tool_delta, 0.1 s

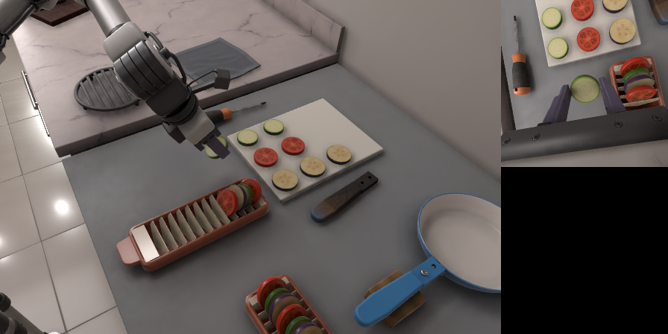R -51 500 517, 41 88 26, 52 0 -85, 45. Base. Camera 593, 2 74 67, 100 -3 0

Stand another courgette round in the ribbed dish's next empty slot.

R483504488500503500499 B500500500
